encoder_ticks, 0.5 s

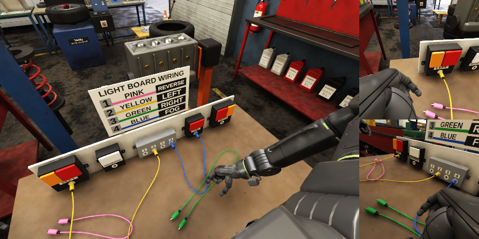R joints -61 105 -3 118 45 17 53, 287 -266 93, -23 50 -83, 91 42 0, 26, tips 12 13 105, 12 66 105, 5 37 62, -8 34 55, -18 33 50. L joints -18 57 13 109 82 -59 28, 421 341 171, -10 -64 -76, -96 -14 24, 26, tips 12 -12 104, 13 -66 106, 5 -36 62, -8 -34 55, -18 -33 50. Torso joints 800. Base. Head -27 45. Camera 125 -37 694, 63 -32 -70, -46 -89 0
1352,3239,2011,3391,2558,2239,2653,26,12,13,105,12,66,105,5,37,62,-8,34,55,-18,33,50,1846,2698,2199,3291,2979,1377,2371,26,12,-12,104,13,-66,106,5,-36,62,-8,-34,55,-18,-33,50,800,0,0,2048,1740,2556

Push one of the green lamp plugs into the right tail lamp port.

1290,3279,2057,3429,2825,2234,2406,26,12,13,105,12,66,105,5,37,62,-9,34,56,-18,33,50,1845,2697,2200,3292,2979,1378,2371,26,13,-12,104,13,-67,105,5,-37,62,-9,-34,55,-17,-33,50,801,0,0,2048,1740,2556
